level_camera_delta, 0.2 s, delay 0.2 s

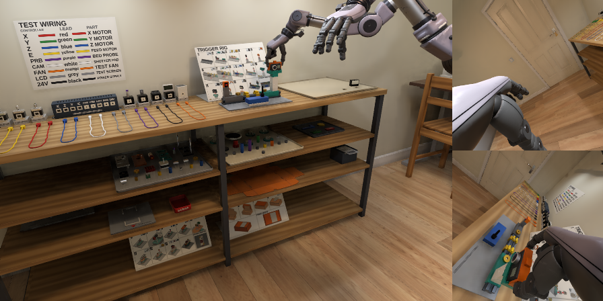R 232 206 1560, -5 99 14, -97 -1 -22, 41, tips 15 9 124, 24 84 126, 5 45 63, -12 43 55, -28 40 51. L 292 96 890, -17 97 -19, 78 25 58, 96, tips 15 12 123, 26 -105 124, 5 -106 125, -16 -106 122, -40 -102 103. Base. Camera 1236, -2 39 92, 100 5 0

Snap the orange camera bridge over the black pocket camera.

R499502504491499498485t504530495i498471494m500499501r500499501l500500500
